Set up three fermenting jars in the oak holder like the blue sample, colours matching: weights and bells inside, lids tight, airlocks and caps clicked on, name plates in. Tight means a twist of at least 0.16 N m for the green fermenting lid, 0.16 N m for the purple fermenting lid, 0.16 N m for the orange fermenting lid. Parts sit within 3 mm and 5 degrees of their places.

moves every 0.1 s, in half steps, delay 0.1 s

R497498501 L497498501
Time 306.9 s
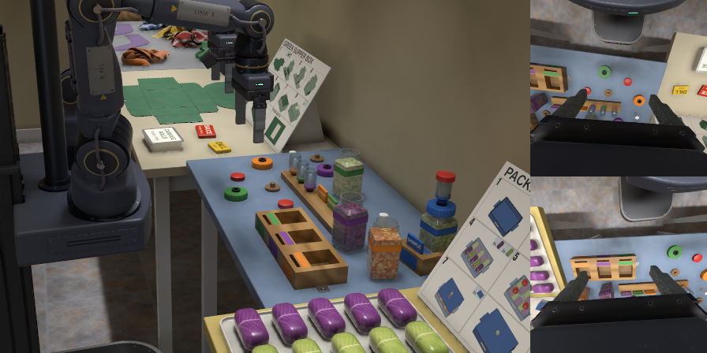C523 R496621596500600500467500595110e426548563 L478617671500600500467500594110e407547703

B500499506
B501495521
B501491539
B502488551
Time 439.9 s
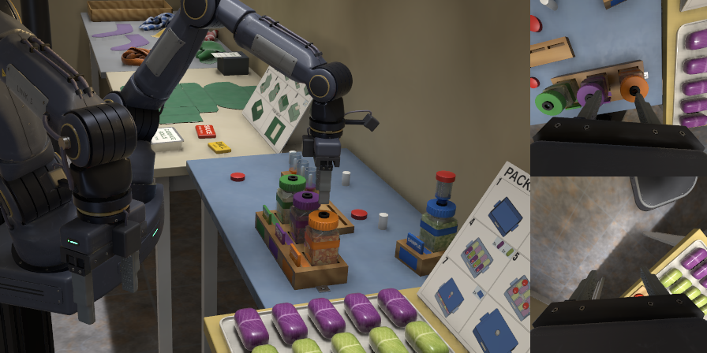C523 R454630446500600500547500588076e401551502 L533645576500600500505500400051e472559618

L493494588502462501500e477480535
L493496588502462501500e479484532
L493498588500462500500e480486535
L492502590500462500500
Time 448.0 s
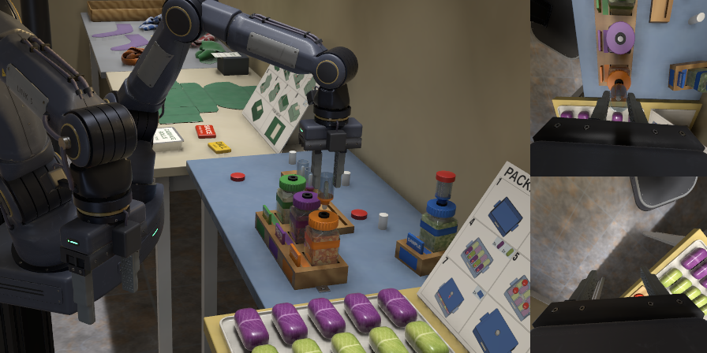C523 R454630446500600500547500588076e401551502 L534636565500600500597500524031e466562600

L499498502
L499500502
L498508504
L499516506
L499522506
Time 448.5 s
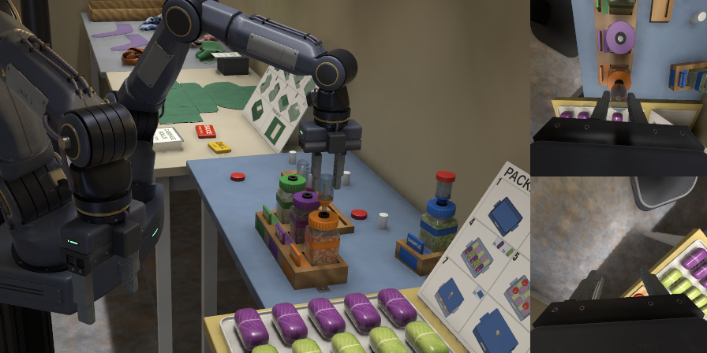C523 R454630446500600500547500588076e401551502 L534638565500600500597500524031e466562600

L498524504
L499522502
L499520502
L499522502
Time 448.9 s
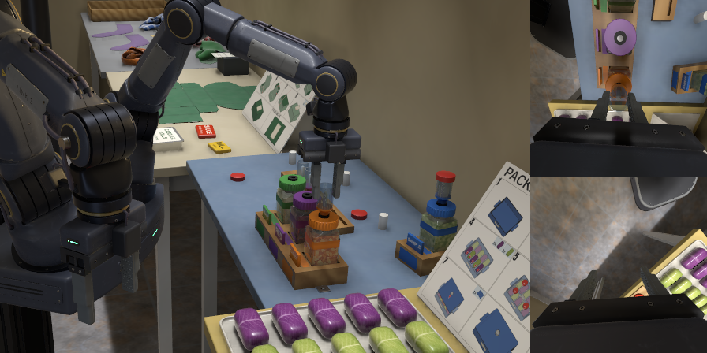C523 R453630446500600500547500588076e401551502 L534642565500600500597500524031e467562599

L499530502
hold
hold
L499512502
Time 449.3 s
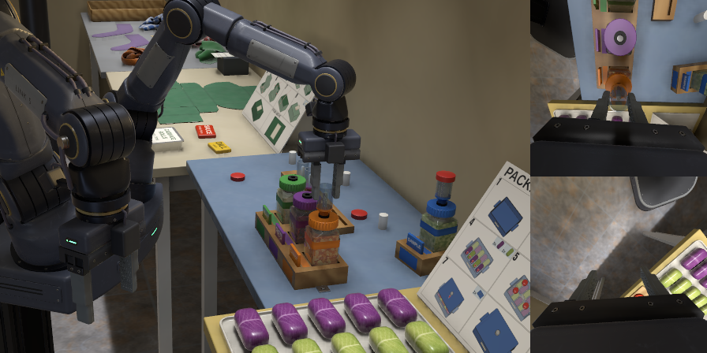C523 R453630447500600500547500588076e401551502 L534642565500600500597500523031e467563599

L499498502
L499496502
hold
hold
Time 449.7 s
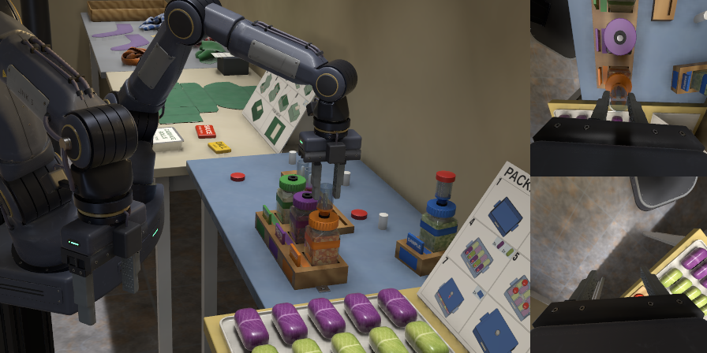C523 R454630446500600500547500588076e401551502 L534642565499600500597500524031e467563599

hold
L499494502500500500515
hold
hold
hold
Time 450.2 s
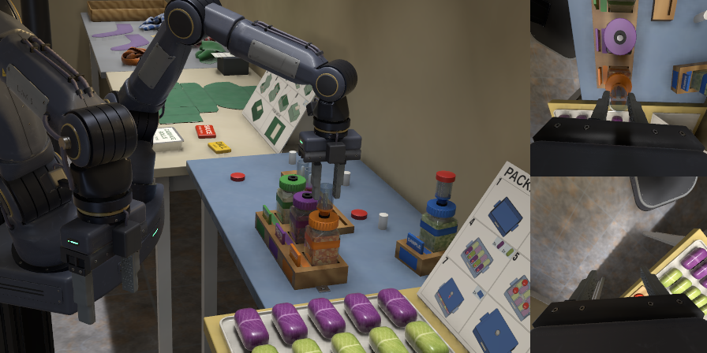C523 R454630446500600500547500588076e401551502 L534642565500600500597500524031e467563599

hold
L498500504
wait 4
L498500504
hold
hold
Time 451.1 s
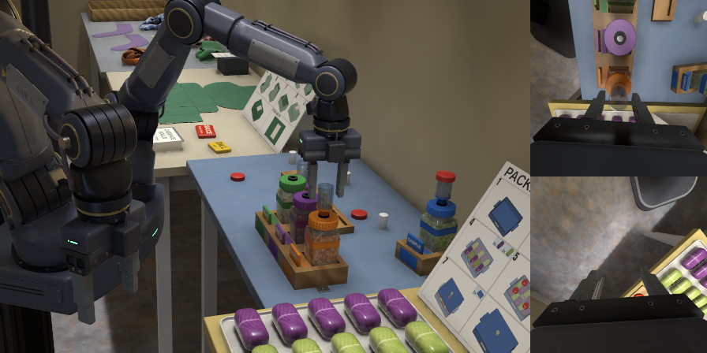C523 R454630446500600500547500588076e401551502 L534642565500600500597500524046e467562599

hold
L498476504
L497456510498498499500
L499452538498492499500
L497464571500484500500e483476532
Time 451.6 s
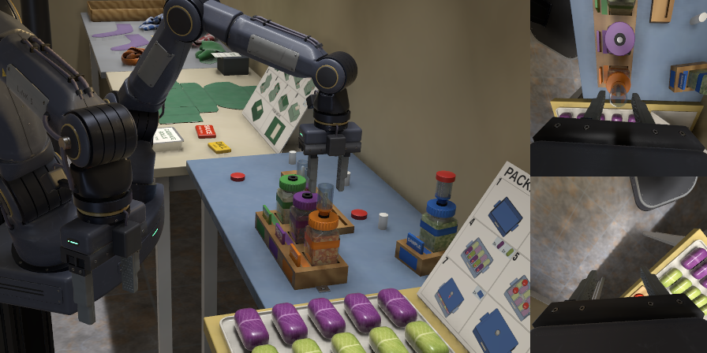C523 R454630446500600500547500588076e401551502 L534637566500600500597500524046e466561601

L498484591500482500500
L499500603500480500500
L499512606500480500500
L499516607502480501500
